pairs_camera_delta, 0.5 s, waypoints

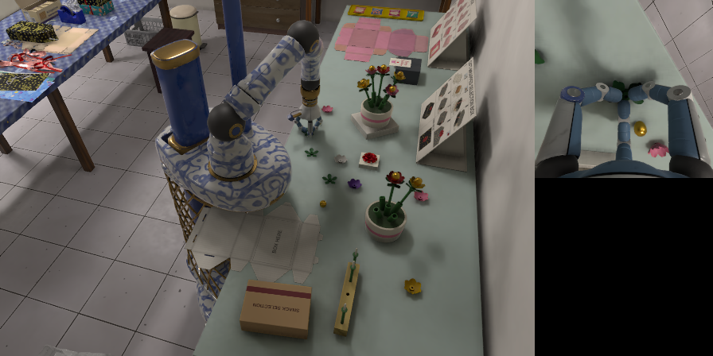R 173 -188 1711, 5 71 71, -1 -71 71, 10, tips 0 -12 132, 14 8 132, -10 6 132. Base. Camera 1085, -5 -71 -70

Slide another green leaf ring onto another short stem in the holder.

position x=+1 y=-3 z=-56 rotation rx=+0.1 ry=+1.0 rz=+1.0 grip=-10 thumb thumb_x=+0 thumb_y=+1 thumb_z=-1 index index_x=-4 index_y=-1 index_z=-2 middle middle_x=+2 middle_y=-2 middle_z=-2 | base forward=+0 left=+0 turn_left=+0.0
